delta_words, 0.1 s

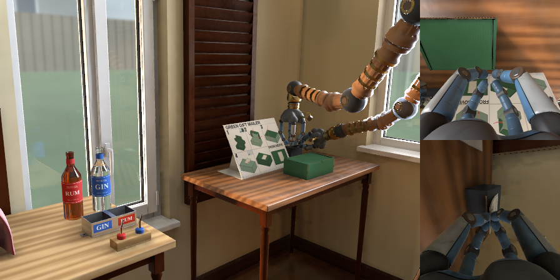R 570 528 2377, -61 43 66, 32 -64 70, 1, tips 0 -9 179, 14 0 177, 2 12 178, -11 1 179. L 434 443 2056, -2 100 2, -9 2 -100, 20, tips 0 19 179, 19 0 179, 0 -20 179, -19 0 179. Base. Camera 623, 0 21 98, 100 -1 0

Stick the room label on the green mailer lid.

R right 8 up 31 near 11 tipaway 0 close 1t500507496i495499497m498493496r511499494 L near 1 close 1t500500500i500500500m500500499r500500499 B500500500
